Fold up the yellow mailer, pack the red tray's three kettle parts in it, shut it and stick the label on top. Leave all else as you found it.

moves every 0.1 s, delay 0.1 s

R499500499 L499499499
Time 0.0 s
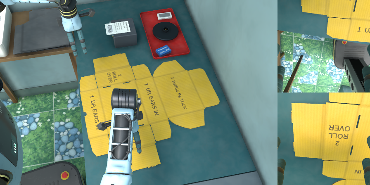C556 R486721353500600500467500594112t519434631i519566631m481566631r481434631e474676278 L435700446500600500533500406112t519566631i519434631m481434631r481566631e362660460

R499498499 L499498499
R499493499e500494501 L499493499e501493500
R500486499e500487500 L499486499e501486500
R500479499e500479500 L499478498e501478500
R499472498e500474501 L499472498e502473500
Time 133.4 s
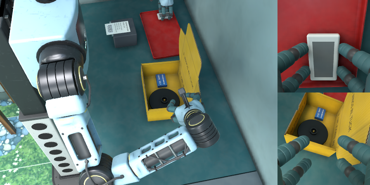C556 R532697370492564576591474532037t519474631i519526631m481526631r481474631e468689308 L531748541500600500485500599037t519526631i519473631m481473631r481527631e463668514

L498463500
L498475499
hold
hold
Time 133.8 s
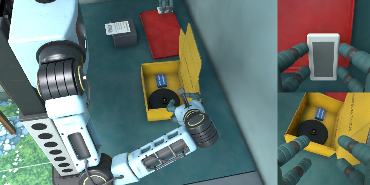C556 R532697370492564576591474532037t519474631i519526631m481526631r481474631e468689308 L531739541500600500485500599037t519526631i519473631m481473631r481527631e460665518

hold
hold
R500497501503501502500 L494494479500492500500
R503495502505501503500 L489489458500484500500e477496512
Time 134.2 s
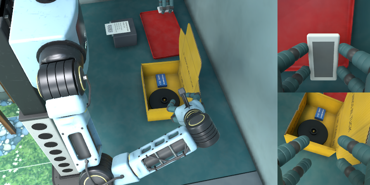C556 R532697370492564577591474531037t519474631i519526631m481526631r481474631e468689308 L531738540500600500483500599037t519526631i519473631m481473631r481527631e459665518

R505494503507501505500 L485485441500478500500e471497513
R505493503508501505500 L482483434500475500500e474495512
R506493504508502505500 L481483431499474500500
R506493504509502505500 L481483431499474500500
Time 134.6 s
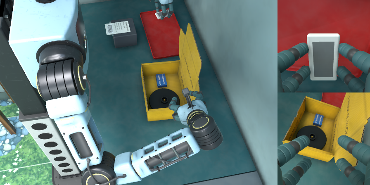C556 R534695371490557581593476528037t519474631i519526631m481526631r481474631e469689310 L526734521500600501459499591037t519526631i519473631m481473631r481527631e451664522

R506493504509502505500 L482483431498474500500
R506494504509502505500 L482483431498474500500
R506493504508502505500 L482482431499474500500
R506493504508502505500 L482482431499474501500
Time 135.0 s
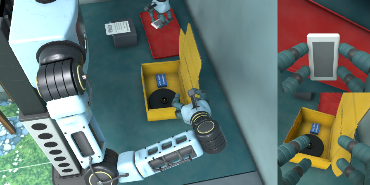C556 R536693373489548587595479524037t519474631i519526631m481526631r481474631e471690313 L521728500501600501435500576037t519526631i519473631m481473631r481527631e447665523

R506493504508502505500 L484484432499474501500
R505493504509502506500 L487487432499474500500
R505493504509501506500 L492490434499474500500
R505493505509501505500 L497493435499474500500
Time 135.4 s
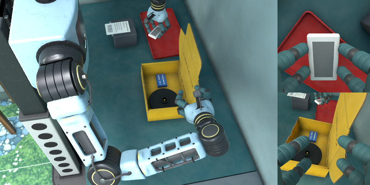C556 R538690374487539591596483521037t519474631i519526631m481526631r481474631e473691315 L516724479501600501417500555037t519526631i519473631m481473631r481527631e451670519

R506493504508501505500 L502496437499474500500
R506493505508502505500 L505498438499474500500
R506493504508502505500 L507500438500474500500
R505493505509502505500 L508500439500474500500
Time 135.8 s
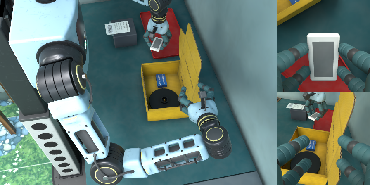C556 R541688375487530594597486518037t519474631i519526631m481526631r481474631e474692318 L517724460500600500405500530037t519526631i519473631m481473631r481527631e459678508

R505493505509502505500 L508500439500474500500
R505494505509502505500 L507502440499475499500
R506493505508502505500 L506509443499477499500
R506493505508502506500 L505518450500479499500
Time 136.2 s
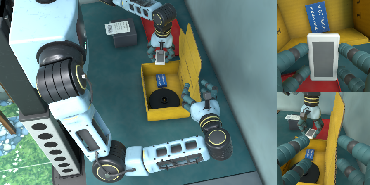C556 R543686377487520597598490515037t519474631i519526631m481526631r481474631e475693320 L520725441500600500400500503037t519526631i519473631m481473631r481527631e467685494

R505493505508502506500 L504533465500486499500
R505493505509501505500 L502544481500492499500
R505493505509501505500 L500547493
R505493506509502505500 L498544499
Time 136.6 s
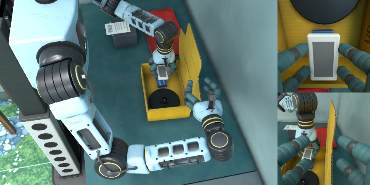C556 R545684378488510599599495513037t519474631i519526631m481526631r481474631e476693323 L521736432500600501401500490037t519526631i519473631m481473631r481527631e467689486

R505493506508502505500 L499535502
R505493505508502505500 L498526502
R503494504 L499515501
L499508501
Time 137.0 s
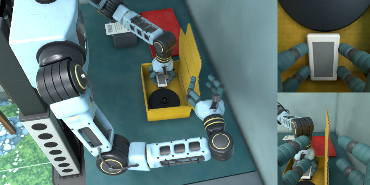C556 R547681380489501599599499511037t519474631i519526631m481526631r481474631e477694325 L521746432500600501401500490037t519526631i519473631m481473631r481527631e465690485

R500498501501500501500
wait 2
R499500501
Lt500494499i500511498m500510498r500491498
L499499500t500498499i500504499m500503499r500497499
Lt500501500i500499500m500499500r500501500
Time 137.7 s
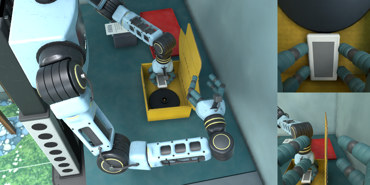C556 R547681380489500599599500511037t519474631i519526631m481526631r481474631e477694326 L521746432500600500401501490039t519527631i519472631m481472631r481528631e465691485

Lt500503500i500497500m500497500r500503500
Lt500503500i500497500m500497500r500503500
hold
Lt500502500r500502500
L499499501m500499500
hold
R499499502t500501500m500499500r500501500 L499496501t500496500i500505500m500505500r500495500
R498499508t500504499i500494499m500494499r500507498 L499479500r500495500
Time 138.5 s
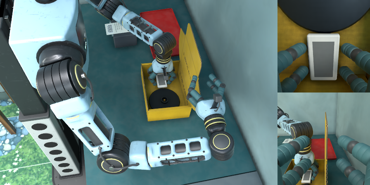C556 R547681380489500599599500511037t519474631i519526631m481526631r481474631e477694326 L521746432501600500400501490045t519530631i519469631m481469631r481531631e465690485

R497499516t500501500i500500501m500500501r500501500 L499459501t500496500
R496499522i500500501m500500501 L499443503499500500500t500494499i500510498m500510498r500490498e511489509
R496499524 L498438509498500500500t500486496i500522493m500522493r500478493
R495499525 L495446524493500500500t500500501i500500501m500500501r500500501
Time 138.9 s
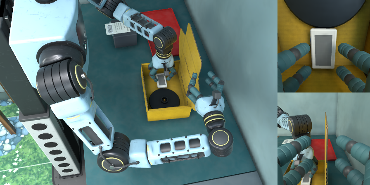C556 R547681384489500599599500511034t519475631i519525631m481525631r481476631e477695328 L521734432501600500401501490030t519524630i519478630m481478630r481522630e467688487

R495499525 L492458540489500499500i500493502m500493502r500507502
R495499526 L489469554485500499500t500507502
R495499525500500499500 L488476559484500498500
R496499518 L490484546488500499500
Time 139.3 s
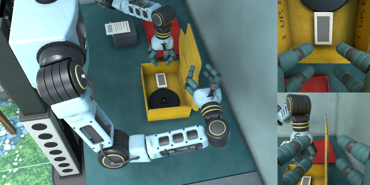C556 R546681392489500599599500511035t519475631i519526632m481525632r481475631e477696331 L519721444502599488401501490033t519525631i519476631m481476631r481524631e460685501

R498500510 L494491527
hold
hold
hold
